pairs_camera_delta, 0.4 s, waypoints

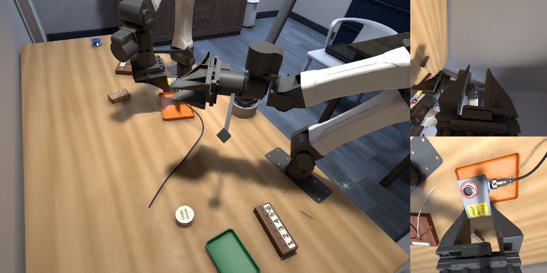R -134 -179 821, 5 67 74, 24 71 -67, 44. L -63 -97 524, -99 -12 2, 5 -49 -87, 36. Camera 542, 8 -70 -70

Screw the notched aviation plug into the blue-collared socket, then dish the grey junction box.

R: position x=+0 y=+3 z=+6 rotation rx=+0.8 ry=+0.8 rz=+0.2 grip=-10 | L: position x=+0 y=+0 z=+0 rotation rx=+0.0 ry=+0.1 rz=+0.0 grip=-1
